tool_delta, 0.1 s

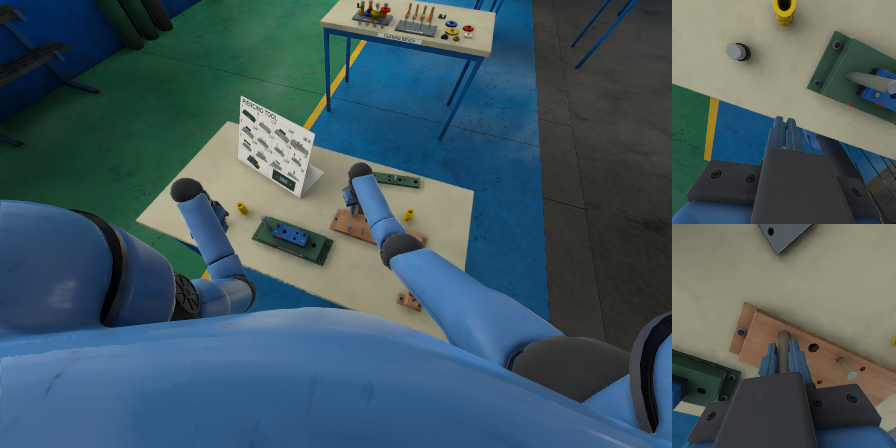R 81 798 495, 0 100 0, 97 0 26, 17. L -413 730 373, 0 100 0, 98 0 -18, 5. Base. Camera 875, 0 88 47, 100 0 0

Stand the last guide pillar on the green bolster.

R499500500500500500491 L500500500500500500502 B500500500
